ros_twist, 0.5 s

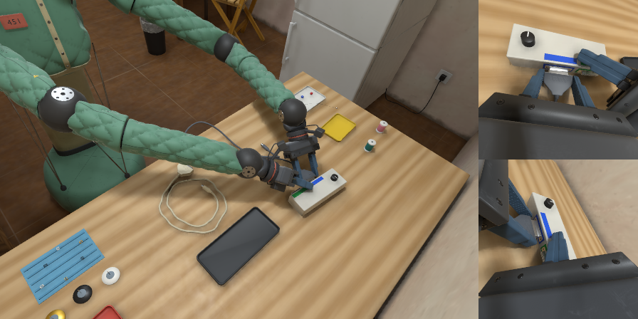R 1034 456 53, 63 69 -36, 63 -17 76, 0. L 996 499 27, 72 -17 -67, -15 -99 8, 53. Camera 1287 -71 826, -46 42 -78, 60 80 7

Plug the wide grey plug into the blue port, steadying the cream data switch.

right_twist: {linear: {x: 0.003, y: -0.003, z: -0.001}, angular: {x: 0.00, y: 0.00, z: 0.00}}
right_gripper: {position: 0.000}
left_twist: {linear: {x: 0.003, y: -0.004, z: -0.002}, angular: {x: 0.00, y: 0.00, z: 0.12}}
left_gripper: {position: 0.042}
